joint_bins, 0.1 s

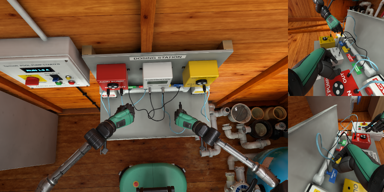R joints 42 53 -70 103 45 -21 -47, 518 -126 129, 74 -5 -67, 4 100 -3, 0, tips 14 36 125, 16 53 126, 6 44 66, -10 42 59, -22 41 53. L joints 51 63 -63 114 65 -29 -57, 524 145 260, 78 0 -63, 0 100 0, 10, tips 15 -29 124, 15 -65 125, 6 -43 74, -10 -40 66, -21 -39 59. Torso joints 426. Camera 333 77 1156, 26 -2 -97, -4 -100 1

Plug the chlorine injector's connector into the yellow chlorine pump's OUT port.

142 133 125 129 148 118 113 0 128 129 128 128 127 128 128 128 128 128 128 128 128 128 128 128 128 128 128 128 128 128 28 128 128 128 128 128 128 128 128 128 128 128 128 128 128 128 128
